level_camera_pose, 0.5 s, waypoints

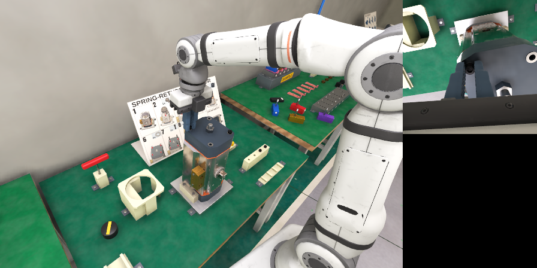R -1 411 520, 0 100 0, 80 0 60, 12. Base. Camera 1451, 5 65 76, 100 -8 0
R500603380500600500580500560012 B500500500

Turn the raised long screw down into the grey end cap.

R500603380500600500597500525007
